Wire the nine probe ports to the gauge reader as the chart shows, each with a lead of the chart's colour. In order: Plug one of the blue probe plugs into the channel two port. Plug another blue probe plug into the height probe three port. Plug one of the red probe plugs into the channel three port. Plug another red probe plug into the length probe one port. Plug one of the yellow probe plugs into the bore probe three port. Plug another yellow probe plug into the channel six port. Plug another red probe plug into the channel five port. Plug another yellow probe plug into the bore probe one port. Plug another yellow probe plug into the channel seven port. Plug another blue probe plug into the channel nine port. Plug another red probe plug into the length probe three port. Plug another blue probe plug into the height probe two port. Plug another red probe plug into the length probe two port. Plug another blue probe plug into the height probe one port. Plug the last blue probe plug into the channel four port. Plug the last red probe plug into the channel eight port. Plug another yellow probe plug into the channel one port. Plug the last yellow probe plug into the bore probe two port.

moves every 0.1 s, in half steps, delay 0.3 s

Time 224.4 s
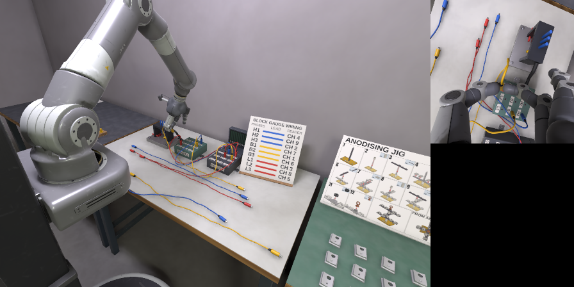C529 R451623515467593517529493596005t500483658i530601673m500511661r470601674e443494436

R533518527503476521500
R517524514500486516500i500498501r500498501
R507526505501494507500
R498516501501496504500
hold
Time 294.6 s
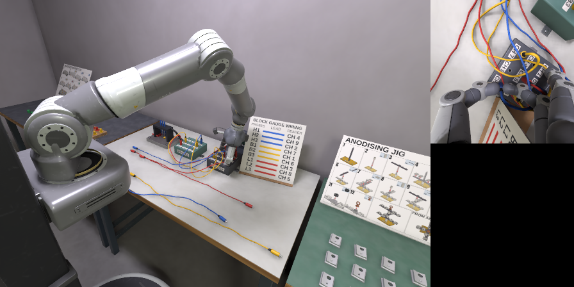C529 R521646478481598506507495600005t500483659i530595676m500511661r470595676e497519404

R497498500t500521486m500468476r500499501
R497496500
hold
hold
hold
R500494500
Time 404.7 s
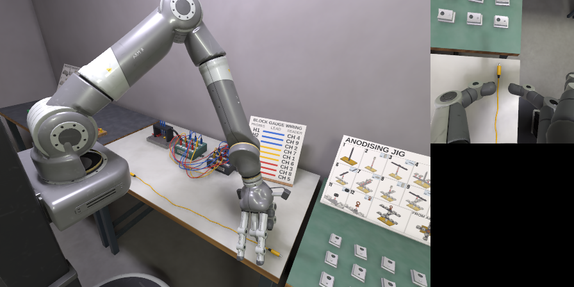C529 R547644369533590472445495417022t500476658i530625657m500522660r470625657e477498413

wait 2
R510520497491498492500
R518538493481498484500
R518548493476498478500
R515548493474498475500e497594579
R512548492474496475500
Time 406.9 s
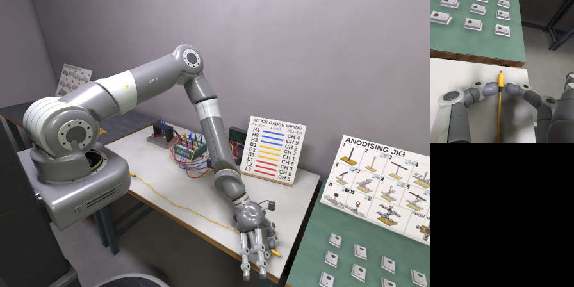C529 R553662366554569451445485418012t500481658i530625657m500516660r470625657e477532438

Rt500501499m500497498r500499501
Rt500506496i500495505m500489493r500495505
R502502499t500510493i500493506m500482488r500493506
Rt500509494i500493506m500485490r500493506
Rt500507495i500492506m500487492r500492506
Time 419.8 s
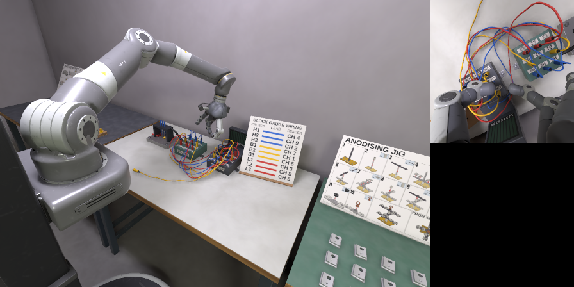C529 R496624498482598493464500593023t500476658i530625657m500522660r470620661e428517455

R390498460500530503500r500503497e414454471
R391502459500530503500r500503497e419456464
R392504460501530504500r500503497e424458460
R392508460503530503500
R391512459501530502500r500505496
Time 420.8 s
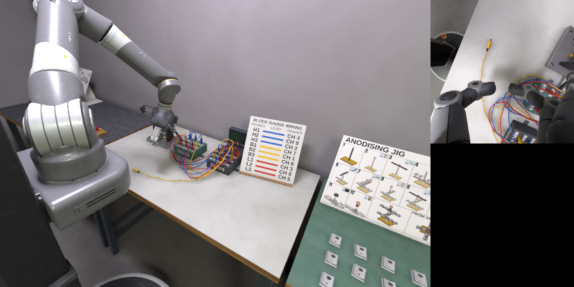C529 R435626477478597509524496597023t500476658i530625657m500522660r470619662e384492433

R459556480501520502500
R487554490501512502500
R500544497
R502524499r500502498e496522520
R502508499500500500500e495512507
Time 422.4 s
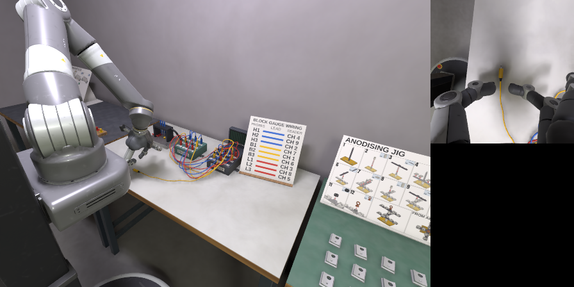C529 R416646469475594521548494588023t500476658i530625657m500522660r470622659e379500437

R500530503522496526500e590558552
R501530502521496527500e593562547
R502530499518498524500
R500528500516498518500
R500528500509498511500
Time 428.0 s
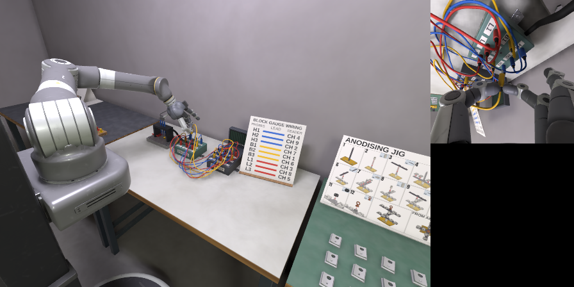C529 R475628522556582507500491600005t500483659i530594677m500511661r470598675e367548451

R499546498
R500536500
R502528499
R500518500t500509495i500501499m500487493
R498512501t500510494m500485491
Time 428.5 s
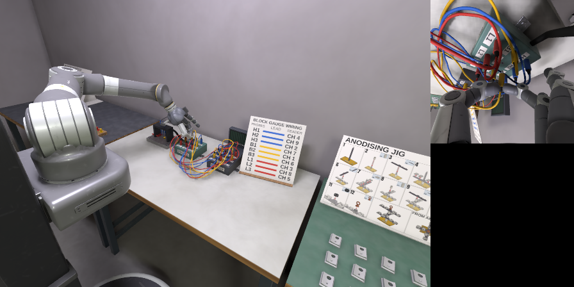C529 R475639522557582502500497600005t500483659i530594677m500511661r470595676e370556452

R498508501t500512493m500483490
R498506501t500513492m500481488
R497506500t500515491m500480487
R496506501m500479486
Rt500516490
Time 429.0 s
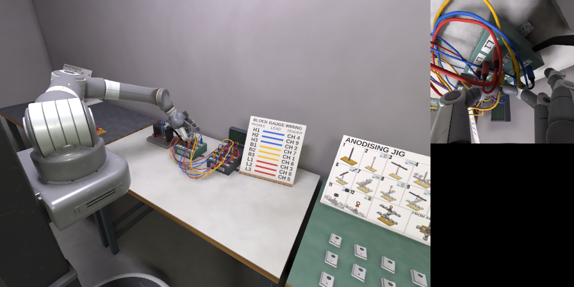C529 R475643522556583503500496600005t500483659i530595676m500510660r470595676e370557452

R496506501
hold
hold
hold
hold
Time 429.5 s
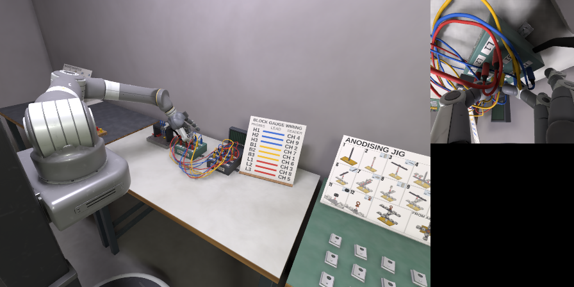C529 R475643522557582503500496600004t500482660i530595676m500510660r470595676e370557452

R497502503498500513500
R497500503498498525500
R500500506499498530500
R497500505500498531500
R494500505500498531500
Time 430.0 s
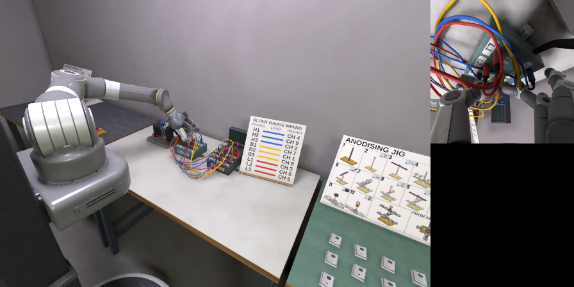C529 R474643521554584502500497600004t500482660i530595676m500509660r470595676e371555453

R497500505500500531500
R498500504500500531500
R500500506500498531500
R500500503500498531500m500481488
R500500503500498531500
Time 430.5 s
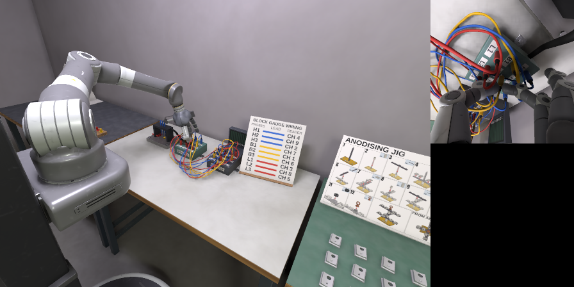C529 R474643522526597503500497600004t500482660i530595676m500509660r470595676e389539459

R501500504502498533500
R503500503502500533500
R503502503500500531500
R500502503502498530500
R500504503501498520500
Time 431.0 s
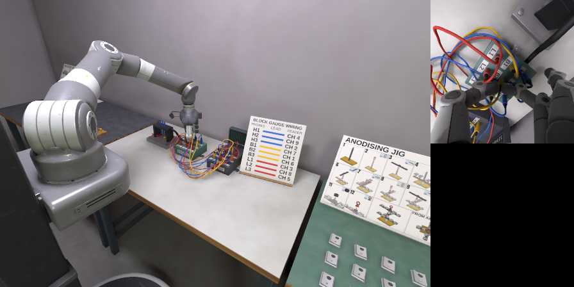C529 R473643522497600504500496600002t500482660i530595676m500508659r470595676e409533461

R498506501
R497506503
hold
hold
R497506505t500519488m500478486
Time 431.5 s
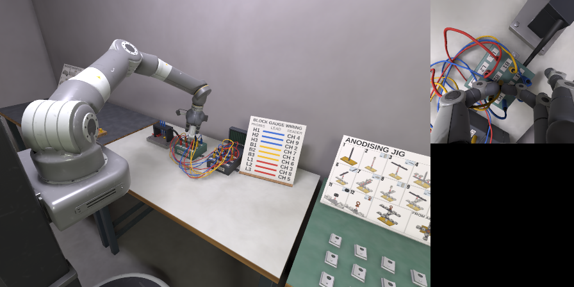C529 R473643522481598504500496600003t500482660i530595676m500508659r470595676e420533461

R495508507t500522485m500473481
R495512507
R497516505m500472480
hold
R495514504
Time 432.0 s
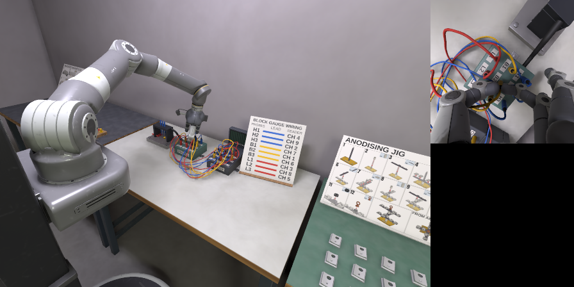C529 R473643522481598504500496600003t500482660i530595676m500508659r470595676e420533461

hold
hold
R497512508
R496512511
R495514510
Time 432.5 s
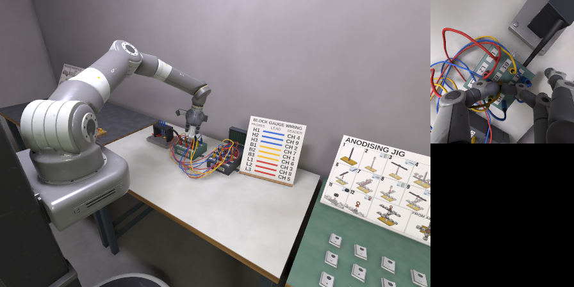C529 R473643522481598504500496600003t500482660i530595676m500508659r470595676e420533461

R495516507
hold
hold
R495516504t500520487i500499500m500475483
R496516501t500519488m500477485
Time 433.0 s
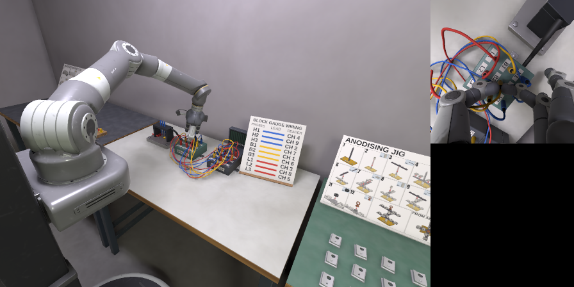C529 R473643523481598503500496600003t500482660i530595676m500508659r470595676e420534461

R496518501t500517489m500479487
Rt500516490m500480488
R497518503501500502500m500481489
Rt500515491i500501500m500482490
Rm500483490
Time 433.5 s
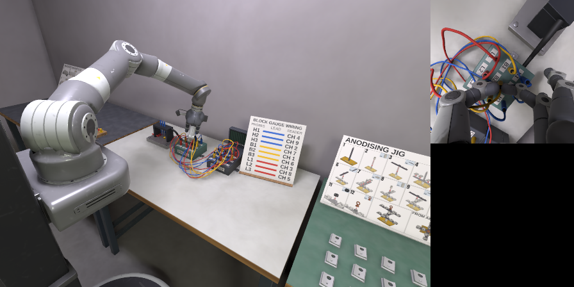C529 R473643523481598504500496600003t500482660i530594676m500508659r470595676e420533461

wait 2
R498510501t500513492i500503499m500486492r500502499
R500502500t500506495i500514493m500497496r500514492
R502500499t500497498i500517491m500509500r500521488
R502502499502502499500t500494499i500520487m500513501r500521487
R503506500504508489500t500493500i500516489m500514502r500517487
R501514502504514480500t500493500i500513490m500514503r500510491
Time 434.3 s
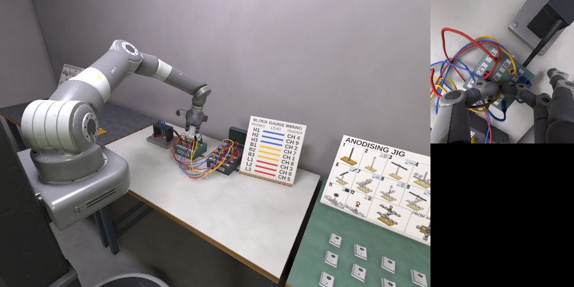C529 R473644523481598504500496600004t500482659i530607671m500509658r470607670e420533461

R500516503505518475500t500495499m500512503
R501518502505518475500m500511502
R503512500504512483500m500509502
Rt500499500m500507502r500501500
Rt500500501
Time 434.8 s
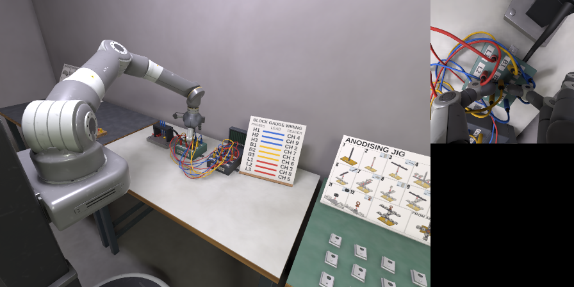C529 R474647522498600509512491599024t500475657i530624658m500522659r470624657e407534461

Rt500501501
Rt500504501m500500502
Rt500505501m500497501
Rm500496500
Rt500504500m500495500
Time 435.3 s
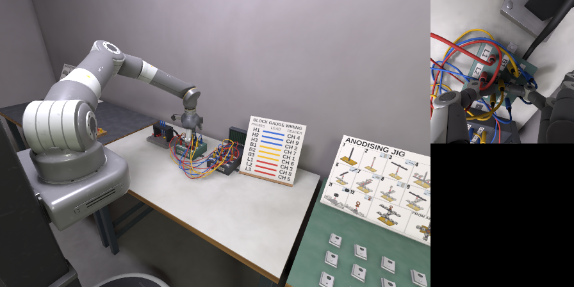C529 R474647522501599510514490599025t500476658i530623658m500524660r470625657e405534461

Rm500495500
Rt500500499m500495500
Rt500498499m500495500
Rt500498500m500495500
Rt500498500m500495500
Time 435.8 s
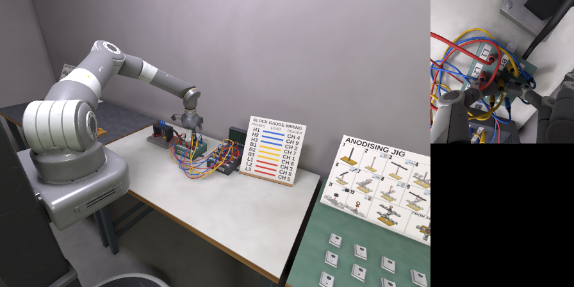C529 R475647523501599510514489599013t500480658i530623658m500517660r470625657e405534461

Rm500495500
Rt500503499i500501499m500497498r500499501
Rt500511496i500498502m500487492r500497503
Rt500518491i500495504m500477484r500493506
Rt500519489i500492507m500473481r500491508
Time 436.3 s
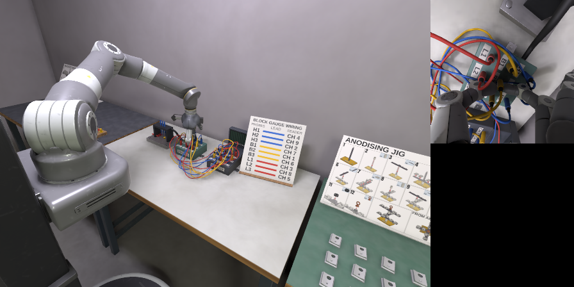C529 R475647523501599510514490599010t500478658i530623658m500512660r470625657e405534461

Rt500519489i500491507r500492506
Ri500493505r500492506
Ri500495504m500472481r500494504
Ri500495503r500498501
hold
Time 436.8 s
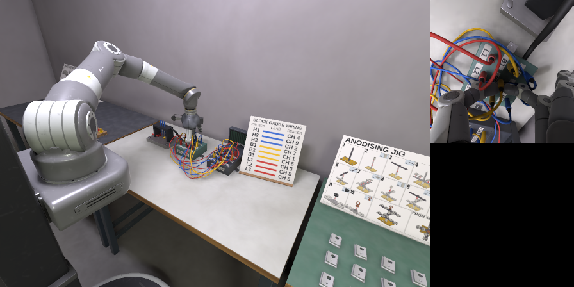C529 R475647522501600510514490599006t500482657i530612667m500511659r470611668e405534461

hold
R500496500
R500492500t500519488m500471480r500504497
R500486500
R500480500
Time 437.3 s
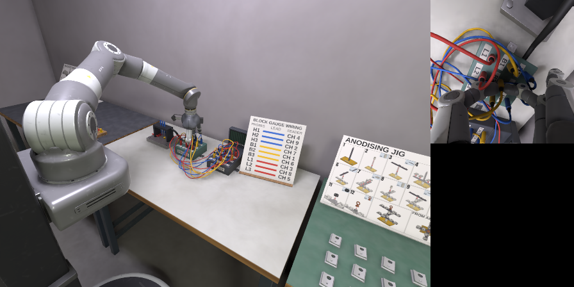C529 R475647522501600510514490599006t500482658i530602674m500511660r470603673e405534461

R500478500
R497482500
R496482501
R493480501
R492480499
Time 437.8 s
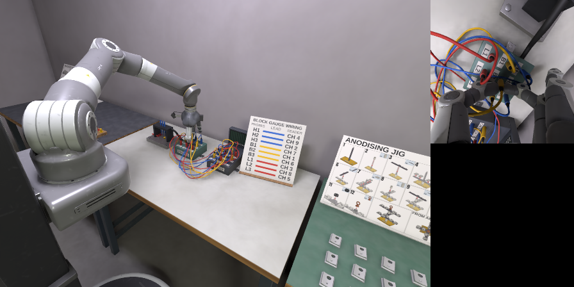C529 R475643522501600510513490599006t500482658i530601674m500511660r470601674e404532460

R492480499
R492482499
R493484501
R494488502
R496492501
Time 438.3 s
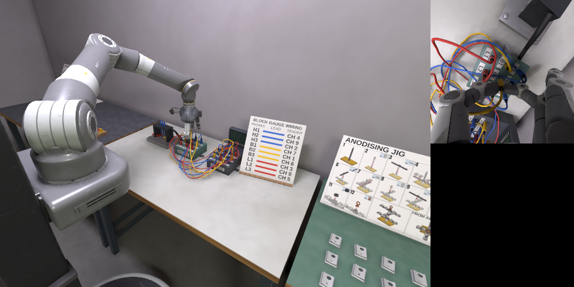C529 R472638523501600510514490599006t500482658i530601674m500511660r470601674e402528459

R497496500
hold
hold
R504502499
R510502499
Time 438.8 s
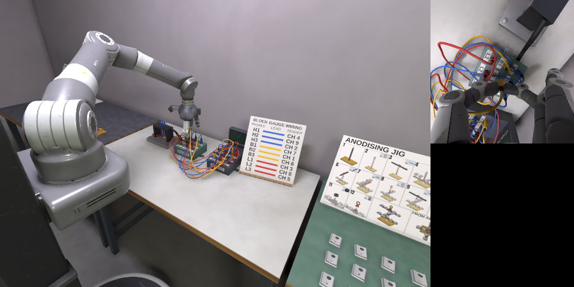C529 R471636523501600510514490599006t500482658i530601674m500511660r470601674e401527458

R514504498e507512505
R516506497
R516510497
R511514498
R507518499
R503522500
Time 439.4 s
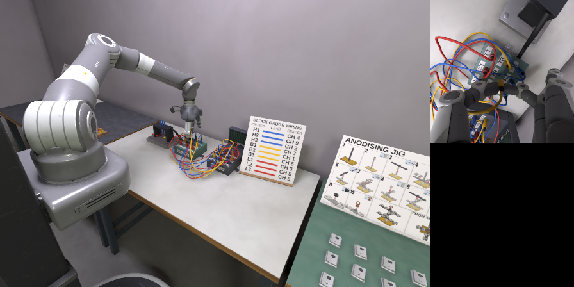C529 R474637523501600510513490599006t500482658i530601674m500511660r470601674e403528459

R500522500
R497520500
R496516501
R496516501
R497512500
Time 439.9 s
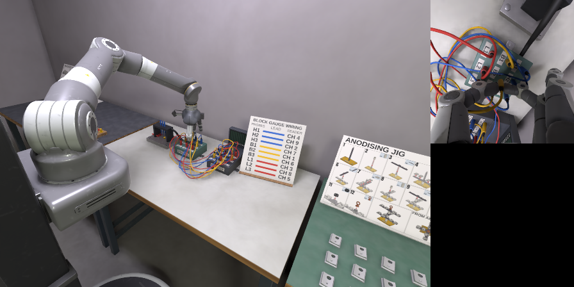C529 R476642522501600510514490599006t500482658i530601674m500511660r470601674e405532460

R499510498
R500508500
R500506500
R500504500
hold
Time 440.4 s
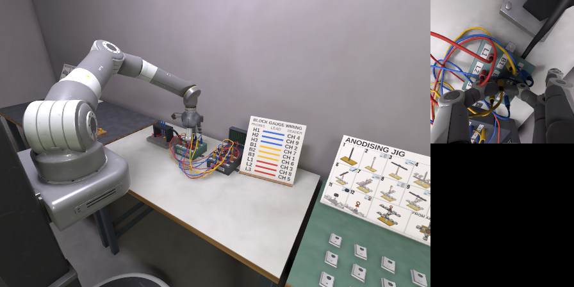C529 R475646522501600510514490599006t500482658i530601674m500511660r470601674e404534460

hold
R501504502
hold
R503506500
R501508502
R501508502
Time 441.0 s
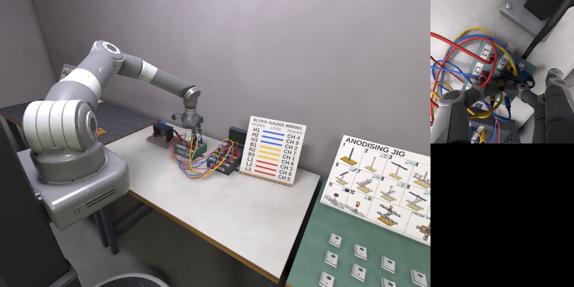C529 R475646522501600510514490599006t500482658i530601674m500511660r470601674e404534461

hold
hold
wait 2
R501512502
R500516500
R500520500
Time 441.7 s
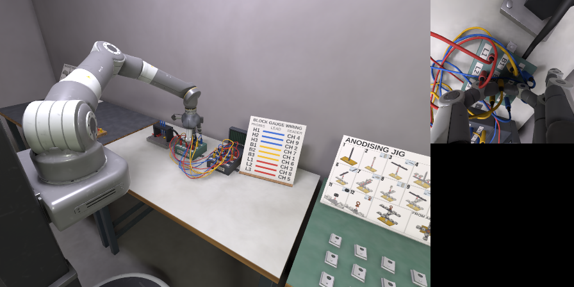C529 R475647522501600510513490599006t500482658i530601674m500511660r470601674e405534461

R500524500
R500522500
hold
hold
R500512500
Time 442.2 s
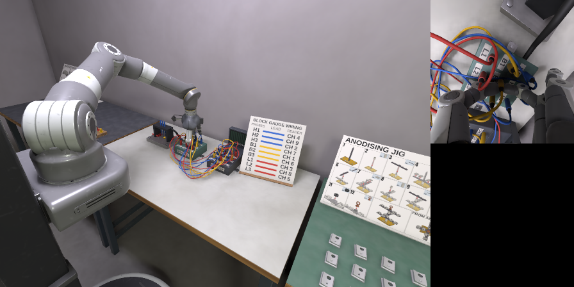C529 R475648522501599510513490599006t500482657i530601674m500511660r470601674e405535461

R500506500
R500500500
R500496500
R500494500
hold
hold
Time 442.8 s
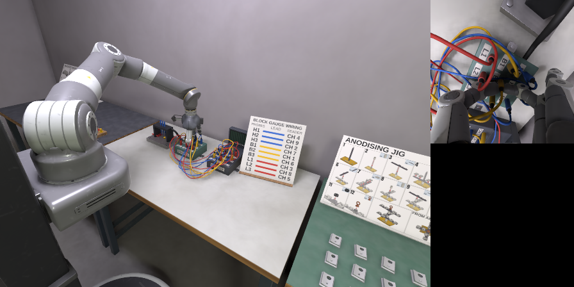C529 R475648522501599510514490599006t500482658i530601674m500511660r470601674e405535461

R500496500t500518489i500508495m500474481r500503498
R500498500t500509495i500509494m500487491r500513491
Rt500498499i500516489m500504498r500521485
Rt500494501i500521484m500510500r500519486
Rt500494500m500511500r500512491
R500496500t500494500i500509492m500510501r500506494
R502478499i500503497m500509501r500505495
